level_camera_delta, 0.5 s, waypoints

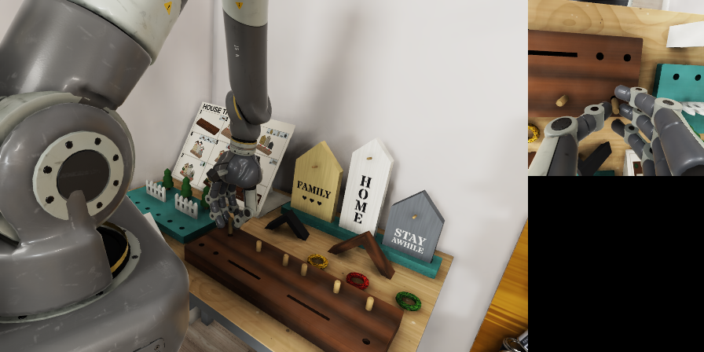R -47 405 708, -9 100 1, -79 -8 61, 7, tips 0 -17 176, 30 7 177, 0 14 178, -30 4 177. Base. Camera 492, 3 38 93, 100 -8 0

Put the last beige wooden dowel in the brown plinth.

R500508500498500499493t500504498i500500500m500495498r500500500 B500500500
